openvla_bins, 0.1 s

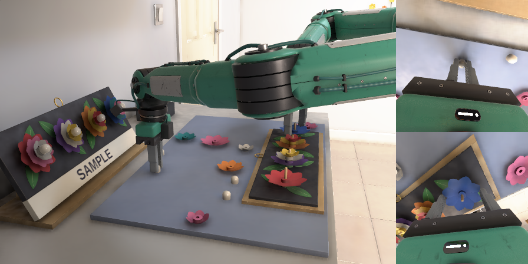R 287 -15 1135, 2 95 32, 64 -26 72, 80. L -105 83 962, 2 95 32, 30 -31 90, 16. Base. Camera 418, -2 -95 -33

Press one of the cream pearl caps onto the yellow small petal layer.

128 128 129 128 128 128 221 128 128 128 128 128 128 0 128 128 128
